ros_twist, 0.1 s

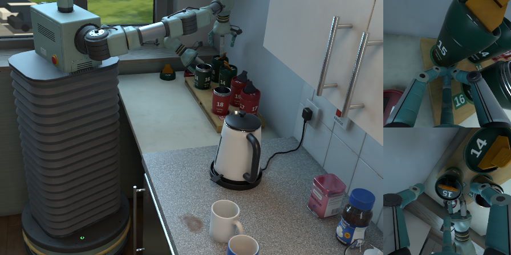R 712 -241 1068, 20 11 -97, -95 27 -16, 98, tips 0 -57 146, 50 29 146, -49 29 146. L 681 -179 922, 41 -72 -56, -19 -67 72, 0, tips 0 8 146, 7 -4 146, -6 -4 147. Base. Camera -810 -1651 1827, 60 62 -51, 74 -66 6

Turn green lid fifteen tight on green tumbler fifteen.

right_twist: {linear: {x: 0.000, y: 0.000, z: 0.000}, angular: {x: 0.00, y: 0.00, z: 0.00}}
right_gripper: {position: 0.098}
right_thumb: {thumb_x: 0.000, thumb_y: 0.000, thumb_z: 0.000}
right_index: {index_x: 0.000, index_y: 0.000, index_z: 0.000}
right_middle: {middle_x: 0.000, middle_y: 0.000, middle_z: 0.000}
left_twist: {linear: {x: 0.000, y: 0.000, z: 0.000}, angular: {x: 0.00, y: 0.00, z: 0.00}}
left_gripper: {position: 0.000}
left_thumb: {thumb_x: 0.000, thumb_y: 0.000, thumb_z: 0.000}
left_index: {index_x: 0.000, index_y: 0.000, index_z: 0.000}
left_middle: {middle_x: 0.000, middle_y: 0.000, middle_z: 0.000}
cmd_vel: {linear: {x: 0.000, y: 0.000}, angular: {z: 0.00}}
